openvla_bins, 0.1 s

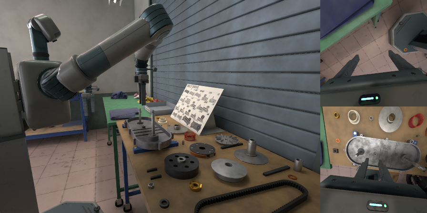R -105 -23 975, 0 98 21, 35 20 -92, 38. L -575 49 1340, 1 98 21, -2 21 -98, 114. Base. Camera 1188, -1 -98 -21

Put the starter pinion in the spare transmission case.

128 128 128 128 128 128 76 128 146 125 127 128 128 211 128 128 128
